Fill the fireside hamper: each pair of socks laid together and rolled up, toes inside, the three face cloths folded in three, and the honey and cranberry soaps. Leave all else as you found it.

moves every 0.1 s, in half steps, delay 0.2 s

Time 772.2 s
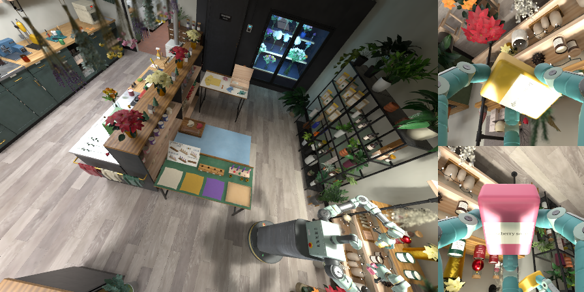C555 R894835208538589524490477597053t500463646i530516645m471516646e860823138 L934827250528589464542523588053t500536646i529485646m470484646e897797335

B501502499
B498505497
B497510495
B496515493
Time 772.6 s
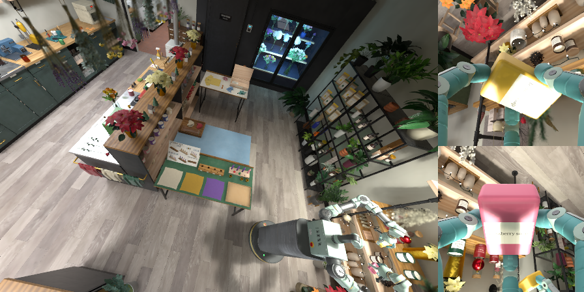C555 R896834208538589524490478597053t500463646i530516645m471516646e862823139 L936827251528589464542523588053t500536646i529485646m470484646e900797336

B494520491
B493525489
B491530487
B490534484
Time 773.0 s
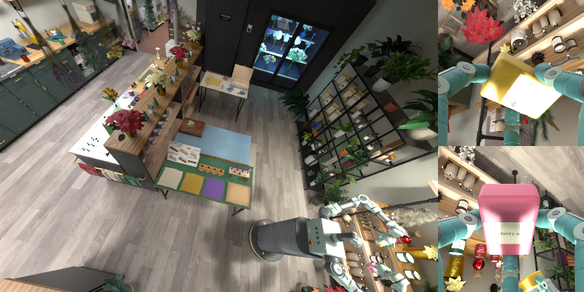C555 R895834211539589524492477597053t500463646i530516645m471516646e860823144 L935827253527589464544522587053t500536646i529485646m470484646e901797340

B489538482
B488542480
B487547478
B486551476
